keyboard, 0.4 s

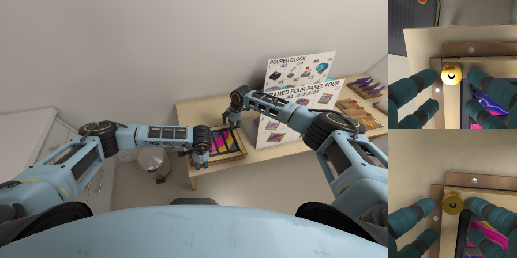R 200 604 414, 0 100 -1, 30 -1 -95, 32, tips 19 -24 131, 19 24 131, -19 24 131, -19 -24 131. L 26 603 207, 1 100 -1, -18 1 98, 29, tips 18 22 131, 19 -23 131, -19 -22 131, -19 22 131. Base. Head 0 57. Camera 646, 0 84 54, 100 0 0

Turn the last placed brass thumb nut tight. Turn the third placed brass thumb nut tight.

L> a10 w11 q47 x1
